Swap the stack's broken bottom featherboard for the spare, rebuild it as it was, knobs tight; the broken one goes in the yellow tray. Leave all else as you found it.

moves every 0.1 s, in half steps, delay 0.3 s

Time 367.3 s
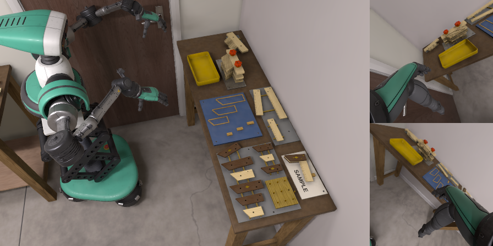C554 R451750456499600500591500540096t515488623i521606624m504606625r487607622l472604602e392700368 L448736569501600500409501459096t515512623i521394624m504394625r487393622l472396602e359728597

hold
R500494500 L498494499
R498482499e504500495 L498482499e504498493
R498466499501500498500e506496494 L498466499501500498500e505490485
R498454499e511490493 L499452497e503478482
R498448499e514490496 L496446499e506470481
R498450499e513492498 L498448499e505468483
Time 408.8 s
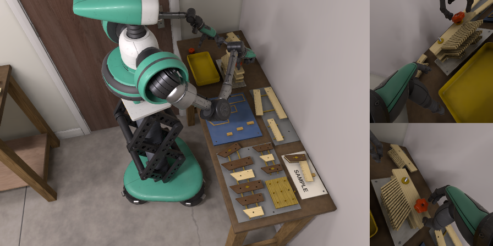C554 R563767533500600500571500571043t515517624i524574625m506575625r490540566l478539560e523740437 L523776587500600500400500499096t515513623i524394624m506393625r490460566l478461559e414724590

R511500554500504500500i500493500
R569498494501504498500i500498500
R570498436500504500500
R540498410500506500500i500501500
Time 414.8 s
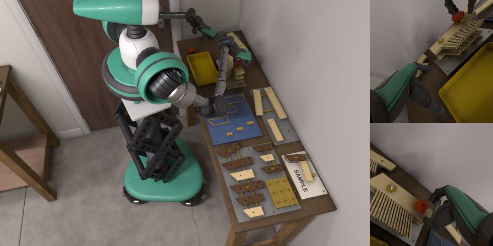C554 R560767531500600501595499530043t515517625i524575625m506575625r490540566l478539560e520742443 L522776587500600500400500499096t515513623i524394624m506393625r490460566l478461559e414724590

R513500533i500496500
R521496458i500499500
R515500444
R508498473
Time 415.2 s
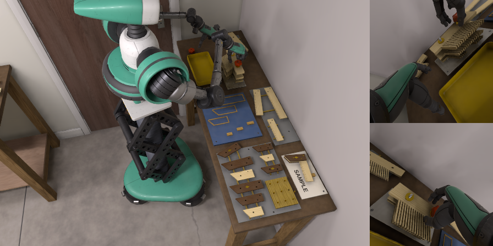C554 R555767547500600500596500527041t514519625i524575626m506575625r490540566l478539560e517740455 L523776588500600500400500498096t515513623i524394624m506393625r490460566l478461559e414724590

hold
hold
hold
Rt501500500
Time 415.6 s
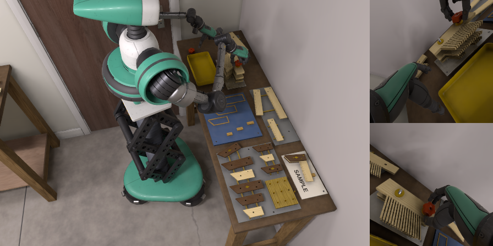C554 R558767538500600501596500527041t514519625i524575626m506575625r490540566l478539560e519741449 L523775587500600500400500498096t515513623i524394624m506393625r490460566l478461559e414724590

hold
hold
R501500498 L501498498
R499500496 L501498498
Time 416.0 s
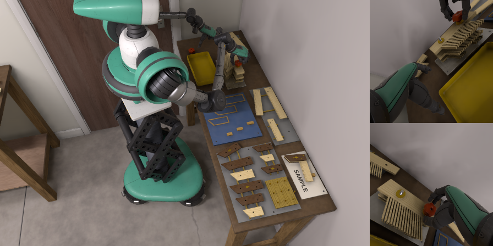C554 R558767539500600500596500527041t515519625i524575626m506575625r490540566l478539560e519741449 L522776587500600500400500498096t515513623i524394624m506393625r490460566l478461559e414724590

hold
hold
hold
R500498500500516500500t500505500i500495500m500496500
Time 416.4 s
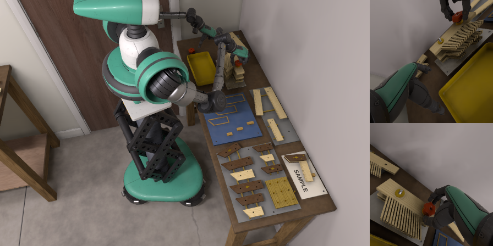C554 R558767539500600501596500527041t515519625i524575626m506575625r490540566l478539560e519741449 L523776587500600500400500498096t515513623i524394624m506393625r490460566l478461559e414724590

R502498501500532500500t500506500i500494500m500495500
R502498501500538500500
R502500501500534500500t500500499i500494500m500495500
R502500501500522500500t500500499i500494500m500495500
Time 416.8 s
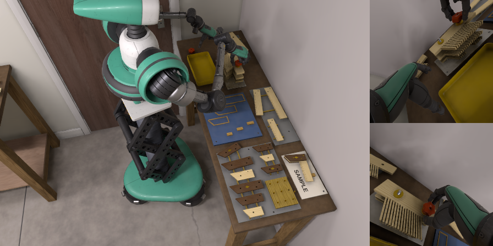C554 R558767538500600501598500519037t515520625i524572626m506573625r490540566l478539560e518741450 L523775587500600500400500498096t515513623i524394624m506393625r490460566l478461559e414724590

Rm500495500
Ri500500499m500495500
Rt500501500m500495500
Rt500503500i500497500m501500500
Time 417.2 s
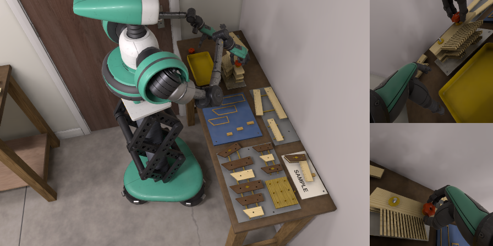C554 R558767539500600500600500499033t515519624i524567626m506567625r490540566l478539560e516740456 L523776587500600500400500498096t515513623i524394624m506393625r490460566l478461559e414724590

Rt501511498i499492499m500497498r500500499l501500499
Rt501518497i499489498m500494497r500500497l501500497
R498500499500494500500m499493497
R498500499500456500500t502518496i498490497m500492497r500500497
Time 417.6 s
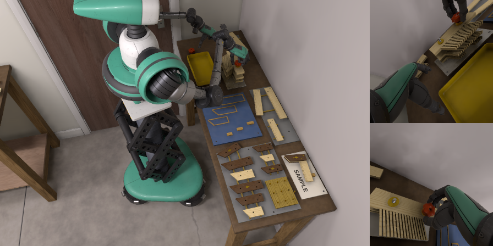C554 R558767538500600500600500499032t515518624i524566626m506565626r490540566l478539560e516740456 L523775587500600500400500498096t515513623i524394624m506393625r490460566l478461559e414724590

R498500499498422499500r500500497l501500497e528506431
R496498499500438500500t502518496i498489497
R496494501t499520495i499486496m500492497r500500497
R494492505t497521495i498484495r500501497l500500498
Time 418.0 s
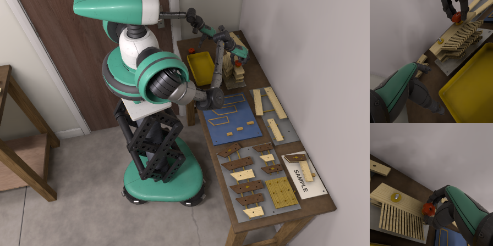C554 R558767538500600500598500520029t516521624i524565626m506564625r490540563l479539557e517741453 L523776587500600500400500499096t515513623i524394624m506393625r490460566l478461559e414724590

R494490505500500500500t497522495i498483495m499492497l500500498
Rr500501498l500501498
Rt497521494r500501498
hold
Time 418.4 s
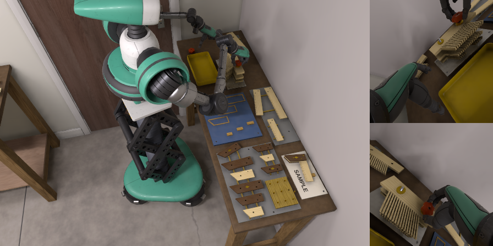C554 R558766538500600500593500538028t518522624i524567626m506562625r490540559l479539554e520741446 L523776587499600500400499499096t515513623i524394624m506393625r490460566l478461559e414724590

Rt503521494m500490496r500501499l500501499
R497496501
R498478499
R503464499500500500500t505522495r499501499l500501499
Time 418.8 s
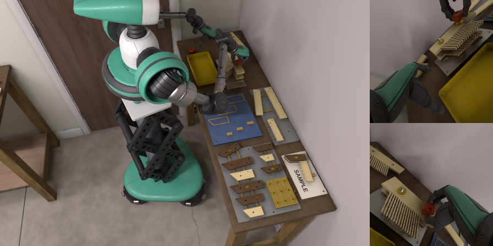C554 R558765538500600500592500538027t512522624i524566626m505563625r490541557l479540552e520741446 L523776587500600500400500498096t515513623i524394624m506393625r490460566l478461559e414724590

R531470493500492500500
R564494488500482500500
R580530485498478499500t503523494m500493497r500501499 L501500498
R580560485498480499500
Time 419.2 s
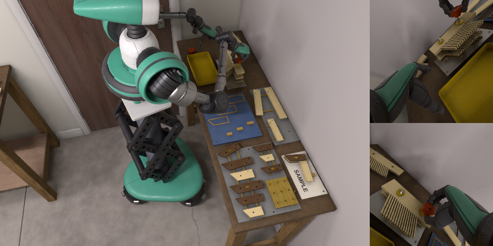C554 R558761538500600501592500540027t513521624i524565626m505562625r490542556l478542551e521740447 L523775587500600500400500498096t515513623i524394624m506393625r490460566l478461559e414724590

R574580485500482500500
R562588488500482500500
R549592490500486500500
R536588492501490498500
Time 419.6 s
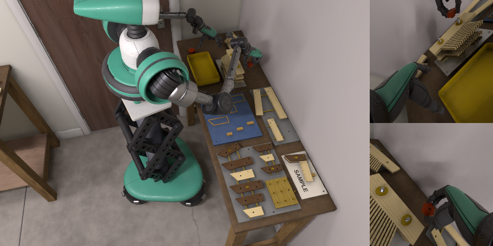C554 R574769536500600500585500553027t514521624i524565626m505562625r490543556l478542551e524737443 L523776587500600500400500498096t515513623i524394624m506393625r490460566l478461559e414724590

R520574496
R507554498
R500532500t504523494
R499516497
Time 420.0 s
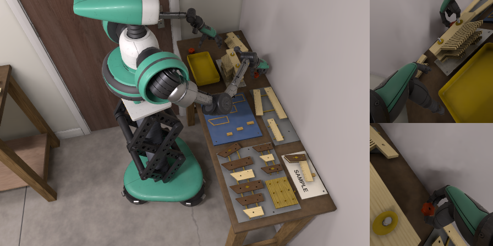C554 R584787534500600500579500561027t514521624i524565626m505562625r490543556l478542551e524738443 L523776587500600500400500498096t515513623i524394624m506393625r490460566l478461559e414724590

R498506499
hold
hold
hold
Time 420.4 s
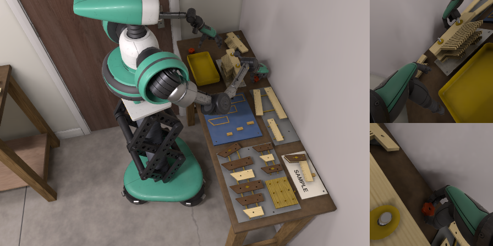C554 R584793534500600500579500561027t514521624i524565626m505562625r490543556l478542551e523739444 L523775587500600500400500498096t515513623i524394624m506393625r490460566l478461559e414724590

L510484488500498500500
L521468473500496500500
L535454454500494500500
L545448441500492500500
Rt505523494i497484495 L554448427501488498500
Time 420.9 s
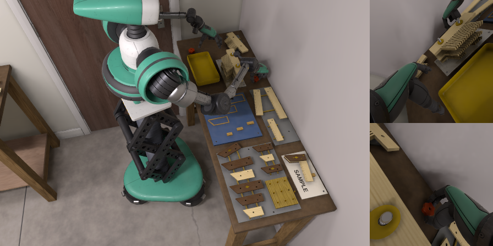C554 R584793534500600500580500561027t514521624i524565626m505562625r490543556l478542551e523739444 L523774586500600500400500498096t515513623i524394624m506393625r490460566l478461559e415724590

L560456420501486498500
L564464415500488500500
L566474416500488500500
L564486415503486499500
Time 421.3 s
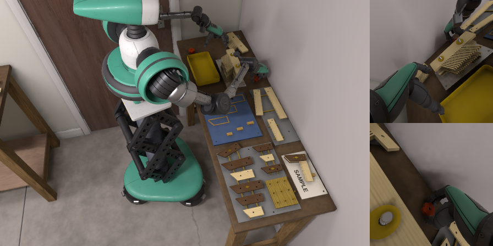C554 R584793534500600500580500561027t514521624i524565626m505562625r490543556l478542551e523739444 L532764574500600500400500492096t515513623i524394624m506393625r490460566l478461559e425728588

L558502422503486499500e576512457
L537532449500492500500
L515560479
L501564498
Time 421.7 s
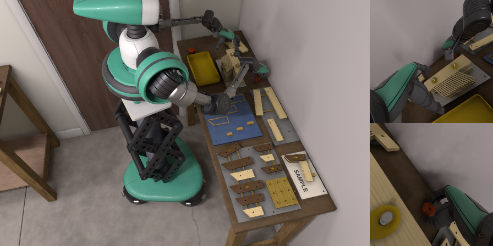C554 R584793534500600500579500561027t515521624i524565626m505562625r490543556l478542551e523739444 L546759556501600500402501482096t515513623i524394624m506393625r490460566l478461559e444733580

Ri498483494m500494498 L499548502
L499528502
R501504498 L500514500
hold
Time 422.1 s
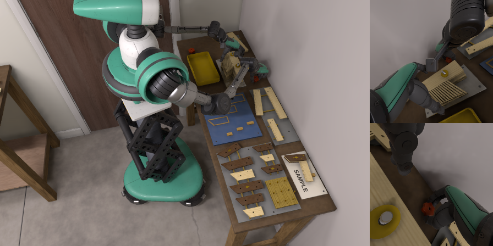C554 R584793534500600501579500561027t515521624i524565626m505562625r490543556l478542551e523739444 L551768549500600500402500478096t515513623i524394624m506393625r490460566l478461559e449736575

hold
L500500500
hold
hold
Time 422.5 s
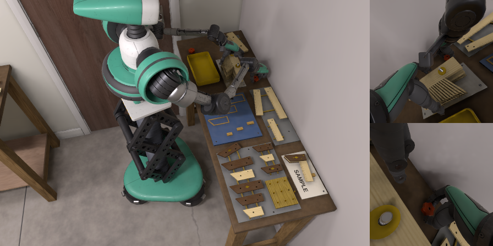C554 R584793534500600501580500561027t515521624i525565626m506562625r490543556l478542551e523739444 L551772550501600500402501478096t515513623i524394624m506393625r490460566l478461559e448738574

hold
hold
L501500503
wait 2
L500500500
hold
Lt500492502i500503501m500503500
L498500499501500496500t500490502i500505501m500505500
L497498501500500494500t500491501m500505500
Lt500495500i500506500m500505500
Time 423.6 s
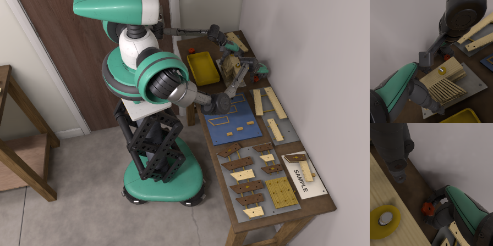C554 R584793534500600501580500561027t515521624i525565626m506562625r490543556l478542551e523739444 L551772550501600500402501478096t515513623i524394624m506393625r490460566l478461559e447738574

L499500502t500501500i500505500m500505500
Rt503523494i496483494m501495499 Li500505500m500505500
Li500499500m500505500
Lm500505500
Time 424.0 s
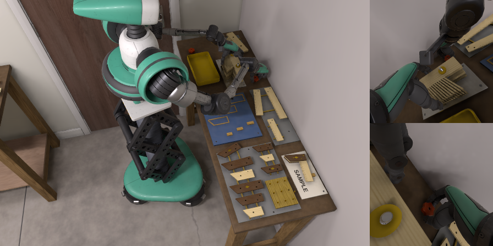C554 R584793534500600501580500561027t515521624i525565626m506562625r490543556l478542551e523739444 L550772550503600500402503478089t515503624i523400625m506399625r490460566l478461559e446738575

Lt500498500i500502500m500501500
Lt500487502i500509501m500506500r500500499l500500499
Lt501476502i499514501m500511500r500500497l501500497
Lt501468501i499516501m500516499
Lr500500497
Lt501470500i499516501m500516499r500500497l500500498
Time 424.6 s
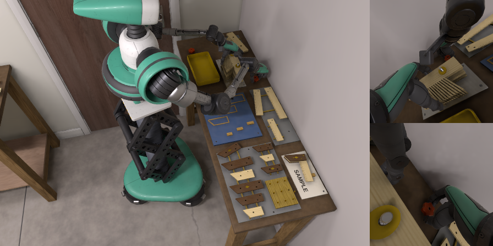C554 R584793534500600501579500561027t515521624i524565626m507562626r490543556l478542551e523739444 L551772550503600500402503478086t515504624i524404625m506403625r490460566l478461559e446738575

Ll500500498
Rt502518496i498487496m500496498 Lr500500497l500500498
Rt501506499i499495499m500499499 Lr500500497l501499498
R501502498t500499500i500501500m500501500
Rt500499500i500501500m500501500 L498498499r499499498l500499498
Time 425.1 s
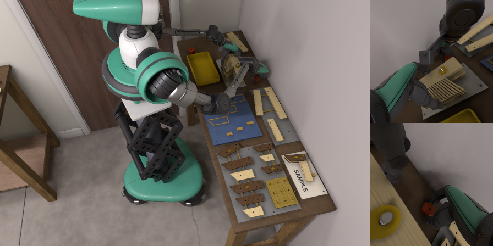C554 R584793534500600501579500561027t515521624i524565626m507562626r490543556l478542551e523739444 L550772550503600500402503478083t515502625i523404625m506404625r491460561l479460555e446738575

Rt500498500i500502500m500502500 L498496499
Rt500498500i500502500m500503500 L498492499
R498498499t500495500i500507500m500507500r500499501l500499501 L498486499i499517501r500499499l500499498
Rt500491500i500512499m500515500r500499502 L498474499
R498496499t500488500i500515499m500518500r500499505l501498505 L498458499
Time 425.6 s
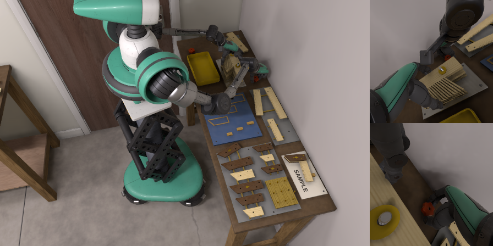C554 R584793534500600500580500561032t515519624i524567626m507564625r490543556l478542551e523739444 L550772550503600500402503478083t515502625i523404625m506404625r490459558l479459553e446738575

R499486497t500485500i500517499m500519500r500499504l501499504 L498440499r500499499
R499472496t500483500i500517500m500518500r500499507l501499506 L496432505
R500456492t500483499i500517500m500518500e514492483 L486444531500502500500
R501444484t500487498i500516499m500518500r500499505l500499504 L474466563500504500500
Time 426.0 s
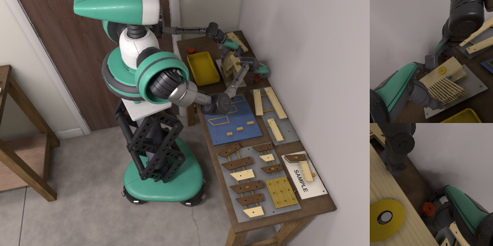C554 R584793534500600500580500561052t515511625i524579625m507578625r490542558l478541552e523739444 L550767550503600500402503478083t515502625i523404625m506404625r490459557l478458551e447737575

R500434465m500514499r500500502 L465494586500506500500
R498426447m499511499 L462512597500508500500e435476541
R491428426 L461524601499508502500e432474538
R485436412499500502500m499502500 L461528599499506502500
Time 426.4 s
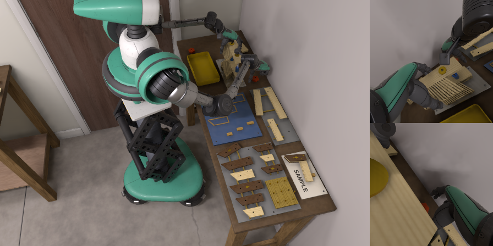C554 R584785532500600500580499561094t515491624i524601625m507599626r490540565l479539558e525738440 L547756556503600500402503480083t515502625i523404625m506404625r490458556l478458551e445733580

R477446405499504502500m500498500 L460538595500506500500
R469456405499506502500m500497500 L461548593500506500500
R464468414499506502500 L464556589498506499500
R464478426499508502500 L467560586500506500500
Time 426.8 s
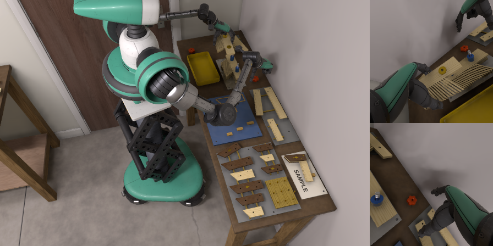C554 R583770518501600501580499561096t515488623i524606624m506610625r490540566l478539560e527737426 L539761577502600500401502485083t515502625i523404625m506404625r490458556l478458551e431728587

R471488445 L466566582499506502500
R479494460497506501500 L469568578
R490498478 L476568564500504500500
L483566543
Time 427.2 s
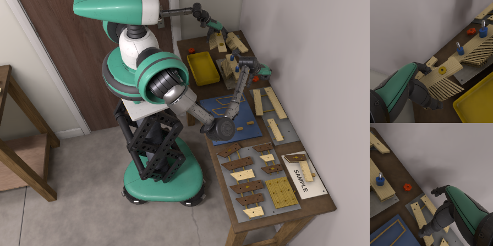C554 R577763500501600501583499556096t515488623i524606624m506607625r490540566l478539560e523737409 L531772596502600499401502490083t515502625i523404625m506404625r490458556l478458551e422726590

L490558520
L496544505
R498500499 L501526498
L501512498
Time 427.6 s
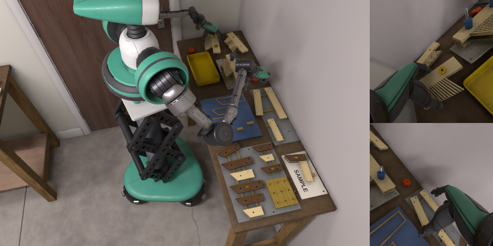C554 R574762494500600500584500554096t515488623i524606624m506607625r490540566l478539560e522736404 L526787610502600498400502493083t515502625i523404625m506404625r490458556l478458551e421727589

hold
L500506500
hold
hold
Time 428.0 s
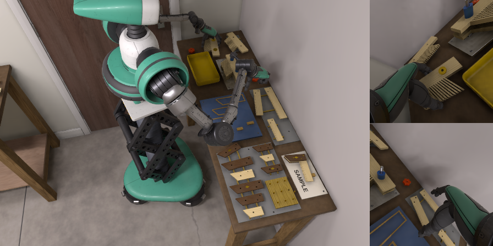C554 R574762494500600500584500554096t515488623i524606624m506607625r490540566l478539560e522736404 L526793610502600499400502493083t515503625i523405625m506405625r490458556l478458551e422729587

hold
hold
R501500503
R501500504
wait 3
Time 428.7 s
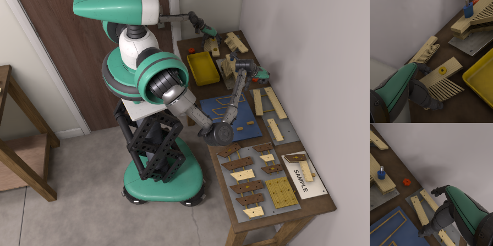C554 R574762494500600500584500554096t515488623i524606624m506607625r490540566l478539560e522736404 L526793611502600499400502493083t515503625i524405625m506405625r490458556l478458551e422729587

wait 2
R495500517500502500500 L498504499t500474501i500513501m499513500r500499500
R486502538500506500500 Lt500489501i500505501m500505500
R477504556500510500500 Lt500501500i500499500m501500500r500501500
R471506566500512500500 Lt500501500m500499500r500501500
R469508574501512498500e504514568 Lt500502500i500498500m500498500
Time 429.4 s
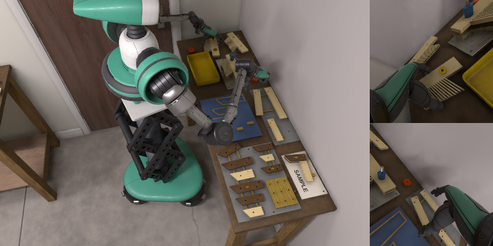C554 R574762496500600500584500554096t515488623i524606624m506607625r490540566l478539560e522737405 L526793610502600499400502493083t515503625i524405625m506405625r490458556l478458551e422729587

R468506578501514498500e503510572 Lt500501500i500498500m500497500
R467508580501514498500 Lt500503500i500495500m500494500
R466508582500514500500 L501500498t500505499i500495500m500492500r500502503l500501501
R464508583500514500500 L501482498t500505499m500492501r500501506l500502505
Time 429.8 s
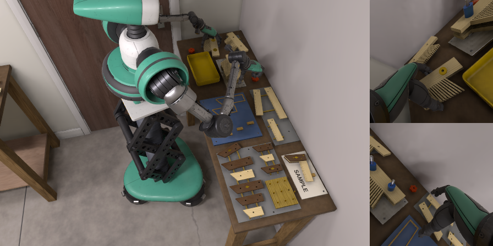C554 R568764509500600500588500547096t515488623i524606624m506607625r490540566l478539560e522740418 L526793611502600499400502493088t515506624i524403625m507404625r490458556l478458551e422729587

R463508587501516498500 L499460496t500504499l500502504
R462508589501516498500 L495440475500502500500t500501500m499500500r500500504l501501506
R462510591501516498500e481484595 L491436449499504502500t500498501m500503500
R463520587501516498500e479482590 L486446422501506503500r500500502l501500504
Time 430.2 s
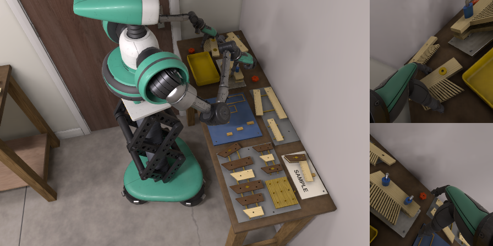C554 R560765526501600499593500537096t515488623i524606624m506607625r490540566l478539560e521742436 L526792610502600499400502493096t515510624i524397625m507396625r490460559l478459552e421729587

R466530577501514498500e481478576 L487458408501506503500r500500502l500500502
R479550548500508500500e491484541 L489472415
R492560519e503490509 L490478436499504502500r500500502
R500558500e509498492 L495490463
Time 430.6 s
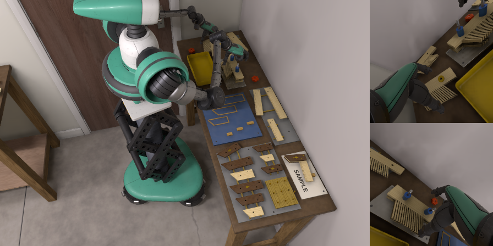C554 R552768545502600498597499526096t515488623i524606624m506607625r490540566l478539560e517739455 L524780601501600500400501495096t515510624i524397625m506396625r490460563l479461558e416725590

R501542496e507500492
R501524498
R500512500
hold
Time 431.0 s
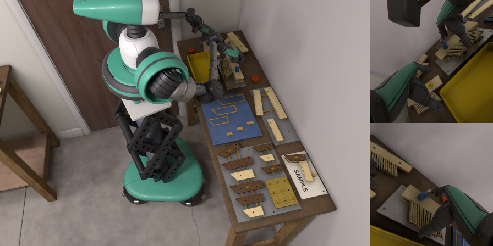C554 R549779551502600497598499522096t515488623i524606624m506607625r490540566l478539560e516737460 L522775587500600500400500498096t515509624i524397625m507397626r490460565l479461559e414724590

hold
hold
hold
hold
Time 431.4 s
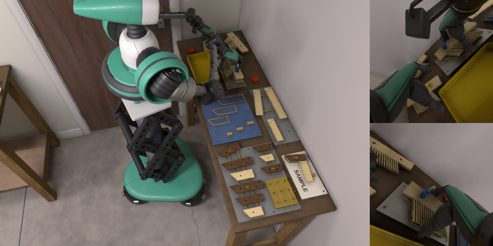C554 R549783551502600498598498522096t515488623i524606624m506607625r490540566l478539560e516737460 L522775587500600500400500498096t515509624i524397625m507397626r490460566l479461559e414724590

R499500497
hold
hold
Rl501500500
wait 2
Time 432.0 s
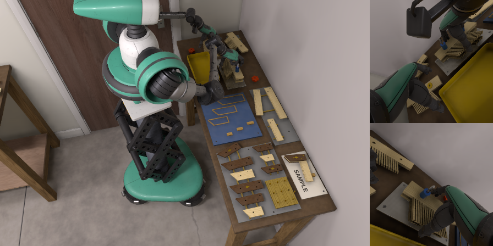C554 R549783551502600498598498522096t515488623i524606624m506607625r490540566l479539560e516737460 L522775587500600500400500498096t515509624i524397625m507397626r490460566l479461559e414724590

R500496500t500508501i500496501m500497500
R497494501t500510502i500493501m500495500
Rt500509501i500493501m500495500
R498498499t500507500i500495500m500495500
Rt500501500i500496500m500495500
Ri500501500m500495500
Rm500495500
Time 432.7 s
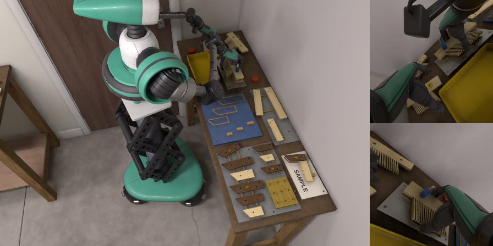C554 R549782551502600498598498522089t515496624i524599625m506602625r490540566l479539560e516737460 L522775587500600500400500498096t515509624i524397625m507397626r490460566l479461559e414724590

Rm500495500
Rt500509501i499495500m500497500
Rt500521501i499489501m500492500r500500498l500500498
Rt501532500i499485502m500487500r500500497
Rt501533500i499485502m500485500l501500497
